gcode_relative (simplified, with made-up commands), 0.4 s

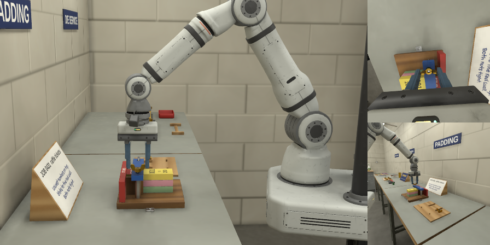R 542 168 124, 1 0 -100, 97 26 1, 43. Base. Camera 187 1342 502, 18 -96 -20, -98 -19 1

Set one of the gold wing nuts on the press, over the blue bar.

G91 G1 X0.1 Y-0.5 Z-0.2 A0.4 B0.1 C-33.3 S53.6
